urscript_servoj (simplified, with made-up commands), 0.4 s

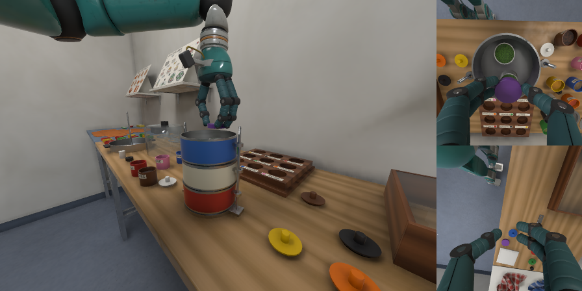R joints 93 97 -52 128 122 -103 45, 290 -296 283, 0 0 -100, 97 24 -1, 24, tips 0 -21 145, 12 20 146, -12 20 147. L joints 88 86 -65 109 -76 95 133, 411 326 202, -1 1 -100, 3 100 1, 41, tips 0 29 146, 12 -26 146, -12 -32 146. Torso joints 484. Base. Head 46 14. Camera 173 67 230, 68 70 -25, 72 -70 0
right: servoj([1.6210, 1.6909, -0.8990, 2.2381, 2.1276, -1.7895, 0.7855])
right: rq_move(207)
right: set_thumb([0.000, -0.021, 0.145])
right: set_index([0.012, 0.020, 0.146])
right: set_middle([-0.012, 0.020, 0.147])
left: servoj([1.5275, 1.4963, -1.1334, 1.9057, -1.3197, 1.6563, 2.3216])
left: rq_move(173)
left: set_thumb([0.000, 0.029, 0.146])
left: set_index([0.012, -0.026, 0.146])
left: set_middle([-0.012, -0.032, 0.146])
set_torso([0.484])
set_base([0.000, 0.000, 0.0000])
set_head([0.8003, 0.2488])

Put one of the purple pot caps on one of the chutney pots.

right: servoj([1.6209, 1.6901, -0.8992, 2.2379, 2.1275, -1.7895, 0.7859])
right: rq_move(206)
right: set_index([0.012, 0.021, 0.147])
left: servoj([1.5127, 1.5000, -1.1381, 1.9120, -1.3302, 1.6399, 2.3271])
left: rq_move(203)
left: set_thumb([0.000, 0.026, 0.145])
left: set_middle([-0.012, -0.029, 0.146])
set_head([0.7989, 0.2488])
